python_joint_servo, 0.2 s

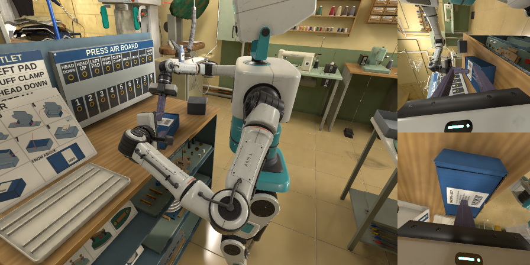R joints 79 38 -73 97 -78 71 -35, 482 -33 87, 0 57 -82, -100 0 0, 0. L joints 21 60 -16 110 132 -69 31, 401 146 154, 2 -97 -26, -13 25 -96, 60. Torso joints 395. Base. Camera 142 832 525, 14 -86 -49, -98 -18 3
right.servo_j([1.374, 0.663, -1.276, 1.688, -1.370, 1.245, -0.606])
right.gripper.move(0.000)
left.servo_j([0.365, 1.039, -0.274, 1.914, 2.302, -1.207, 0.546])
left.gripper.move(0.060)
torso.move(0.395)
base.move(0.000, 0.000, 0.000)

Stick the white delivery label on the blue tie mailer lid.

right.servo_j([1.368, 0.659, -1.277, 1.679, -1.369, 1.243, -0.615])
left.servo_j([0.372, 1.041, -0.270, 1.898, 2.313, -1.230, 0.539])
